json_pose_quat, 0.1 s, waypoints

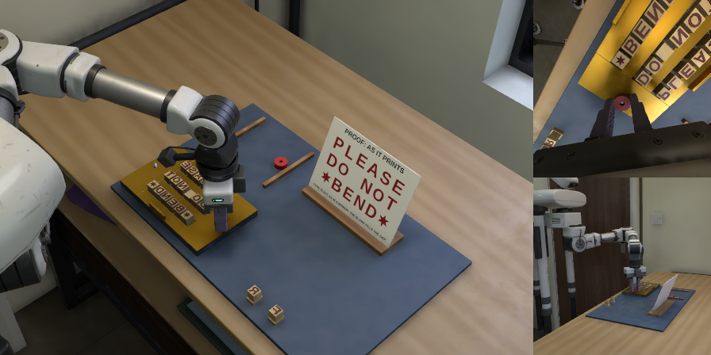R 606 -60 45, 0 0 -100, 78 62 0, 25. Base. Camera -46 -636 1036, 56 41 -72, 59 -81 0
{"arm": {"position": [0.606, -0.060, 0.045], "rotation": [0.001, 0.435, 0.900, -0.002], "gripper": 0.025}, "base": [0.000, 0.000, 0.000]}

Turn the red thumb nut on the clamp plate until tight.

{"arm": {"position": [0.605, -0.060, 0.045], "rotation": [0.000, 0.495, 0.869, -0.001], "gripper": 0.035}, "base": [0.000, 0.000, -0.001]}
